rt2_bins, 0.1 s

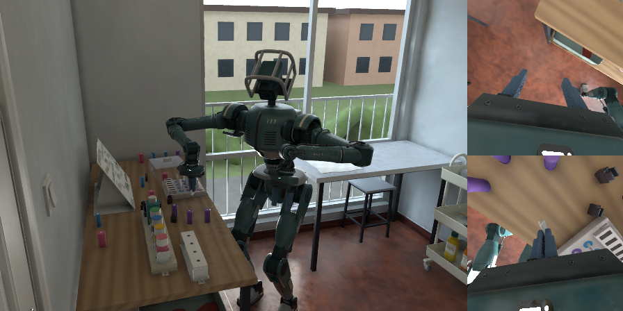R 382 -211 99, 0 1 -100, 34 -94 -1, 3. L 444 324 198, 25 5 -97, -31 -94 -13, 70. Base. Camera 1619 1010 853, -75 -58 -32, -62 79 1

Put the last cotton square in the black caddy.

0 140 125 133 128 129 91 254 128 128 128 128 128 128 93 128 128 128
